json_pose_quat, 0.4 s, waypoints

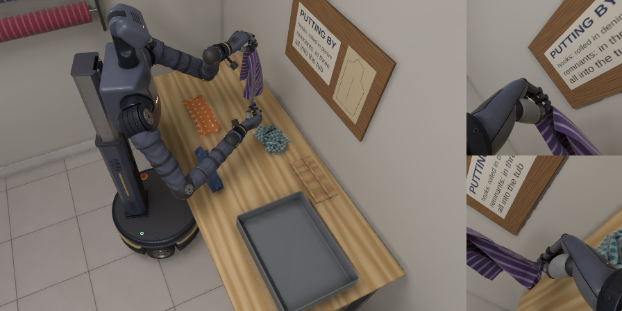R 552 51 179, 10 99 6, 99 -11 3, 0, tips 13 42 124, 22 52 126, 2 48 125, -13 47 122, -27 49 109. L 552 151 433, 62 43 -66, -54 -38 -75, 0, tips 15 -46 122, 23 -57 125, 4 -54 124, -12 -51 122, -27 -53 109. Base. Camera 301 -1175 1414, 8 60 -79, 99 -12 1
{"right": {"position": [0.552, 0.051, 0.179], "rotation": [0.480, -0.502, -0.465, -0.549], "gripper": 0.000, "thumb": [0.013, 0.042, 0.124], "index": [0.022, 0.052, 0.126], "middle": [0.002, 0.048, 0.125], "ring": [-0.013, 0.047, 0.122], "little": [-0.027, 0.049, 0.109]}, "left": {"position": [0.552, 0.151, 0.433], "rotation": [0.365, -0.808, 0.422, -0.191], "gripper": 0.000, "thumb": [0.015, -0.046, 0.122], "index": [0.023, -0.057, 0.125], "middle": [0.004, -0.054, 0.124], "ring": [-0.012, -0.051, 0.122], "little": [-0.027, -0.053, 0.109]}, "base": [0.000, 0.000, 0.000]}

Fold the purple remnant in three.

{"right": {"position": [0.552, 0.025, 0.215], "rotation": [0.381, -0.544, -0.525, -0.532], "thumb": [0.020, 0.077, 0.105], "index": [0.019, 0.029, 0.116], "middle": [0.005, 0.039, 0.120]}, "left": {"position": [0.549, 0.162, 0.436], "rotation": [0.352, -0.798, 0.447, -0.198], "thumb": [0.020, -0.071, 0.107], "index": [0.020, -0.038, 0.117], "middle": [0.004, -0.048, 0.121]}, "base": [0.000, 0.000, -0.001]}
